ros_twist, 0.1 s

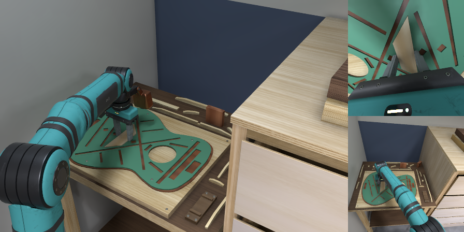R 727 44 13, 0 0 -100, 35 94 0, 44. Camera -284 -397 822, 80 20 -56, 23 -97 -2

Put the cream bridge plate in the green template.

twist: {linear: {x: 0.000, y: 0.000, z: 0.000}, angular: {x: 0.00, y: 0.00, z: 0.00}}
gripper: {position: 0.059}
